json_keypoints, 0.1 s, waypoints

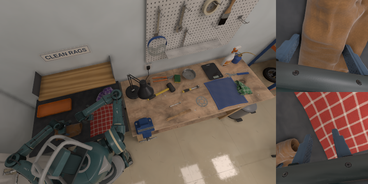R 376 -96 131, 25 -7 -97, -55 -83 -8, 40. L 448 145 14, 2 0 -100, -94 33 -2, 87. Base. Camera -163 -303 1218, 41 -23 -88, -55 -83 -4
{"right": {"points": [346.7, -87.0, 246.7, 392.6, -70.9, 133.0, 359.6, -120.8, 128.4]}, "left": {"points": [445.6, 144.6, 134.2, 397.1, 162.4, 13.3, 498.6, 127.2, 15.2]}, "base": [0.0, 0.0, 0.000]}

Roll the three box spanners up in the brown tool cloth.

{"right": {"points": [347.5, -87.5, 247.0, 392.4, -70.6, 133.0, 360.1, -120.9, 128.5]}, "left": {"points": [442.6, 145.7, 132.3, 391.6, 164.9, 11.7, 496.3, 127.4, 12.8]}, "base": [0.5, 0.2, 0.001]}
